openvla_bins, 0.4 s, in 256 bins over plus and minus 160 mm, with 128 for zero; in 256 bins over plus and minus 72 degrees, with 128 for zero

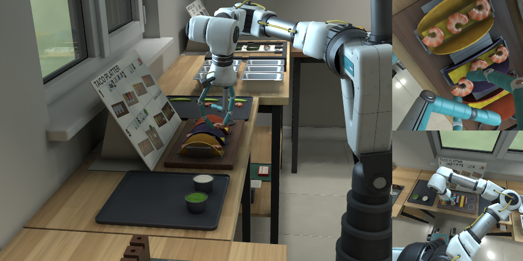R 70 -15 1504, -2 86 51, -36 -48 80, 54, tips 0 53 154, 19 10 200, -22 12 200. Camera 614, -4 -93 -36

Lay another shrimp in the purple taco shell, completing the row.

129 148 136 128 128 129 57 128 128 128 128 128 128 128 128 128
